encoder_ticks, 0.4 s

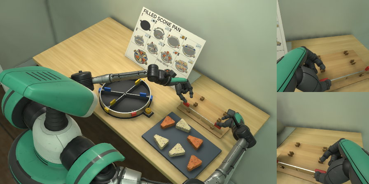R joints 85 59 -77 66 122 -49 4, 656 -315 952, -1 67 -74, 100 0 -1, 15, tips 15 26 125, 15 68 126, 7 43 74, -10 40 66, -21 39 59. L joints 73 10 -58 71 48 -52 66, 655 -125 954, -1 -67 -74, -100 0 1, 15, tips 15 -26 124, 15 -68 125, 6 -44 75, -10 -40 66, -21 -39 60. Torso joints 219. Base. Camera -161 -588 2002, 48 46 -75, 71 -71 1
3015,2725,1177,2795,3442,1493,2095,15,15,26,125,15,68,126,7,43,74,-10,40,66,-21,39,59,2881,2157,1388,2854,2600,1456,2796,15,15,-26,124,15,-68,125,6,-44,75,-10,-40,66,-21,-39,60,219,0,0,2048

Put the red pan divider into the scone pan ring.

2999,2722,1180,2796,3444,1506,2087,4,15,33,125,15,61,126,6,43,74,-10,40,66,-21,39,59,2870,2159,1385,2856,2586,1464,2805,7,15,-31,124,15,-63,125,6,-44,74,-10,-40,66,-22,-39,60,219,0,0,2048
